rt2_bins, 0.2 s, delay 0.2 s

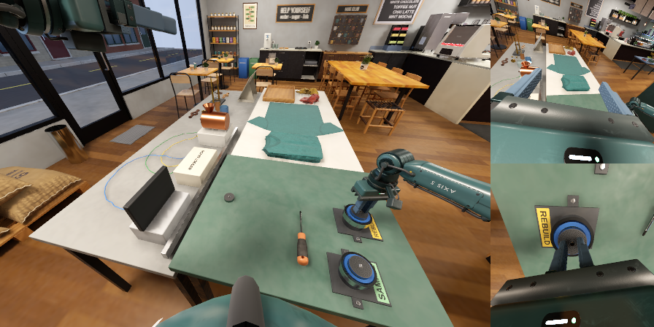R 479 -400 83, 0 1 -100, -5 100 1, 20. L 491 176 575, 87 -47 -17, -47 -88 1, 110. Base. Camera 115 0 570, 79 0 -62, 0 -100 0

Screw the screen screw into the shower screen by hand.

0 128 127 128 128 128 107 251 128 128 128 128 128 128 0 128 128 128
